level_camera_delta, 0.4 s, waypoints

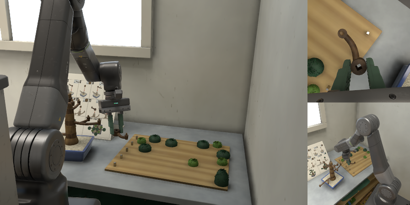R -133 428 1026, 9 98 -20, -90 0 -43, 25. Base. Camera 555, 1 29 96, 100 -2 0

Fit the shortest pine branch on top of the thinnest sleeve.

R477459503500553500494 B500500500
